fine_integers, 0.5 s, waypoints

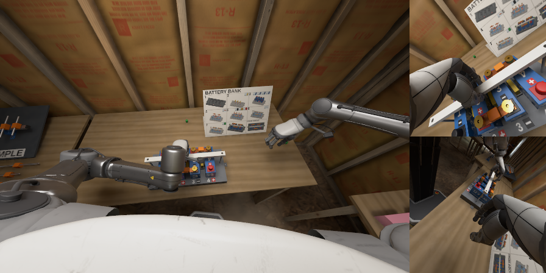R 503 -303 193, 0 0 -100, -20 98 0, 28, tips 15 28 134, 26 72 136, 7 73 135, -11 44 71. L 419 129 155, 0 1 -100, -98 -18 0, 18, tips 16 -35 134, 26 -69 135, 7 -69 135, -11 -46 60. Base. Head 5 55. Camera 127 5 761, 57 5 -82, 9 -100 0
50257,-30313,19297,-3155,31229,45,2823,1485,2821,13447,2558,7245,13560,657,7281,13531,-1057,4377,7113,41917,12870,15453,-24091,20114,100,1787,1599,-3474,13367,2574,-6886,13477,700,-6876,13501,-1078,-4623,6025,0,0,0,929,9614

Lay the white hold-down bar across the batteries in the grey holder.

50259,-30310,19295,-3156,31230,29,2791,1495,2812,13425,2513,7209,13516,654,7277,13534,-1059,4375,7122,41815,12885,15079,-24074,20123,108,323,1698,-6667,11969,2316,-5187,12877,588,-5140,12728,-1076,-4627,6019,-2,7,-4,949,9615
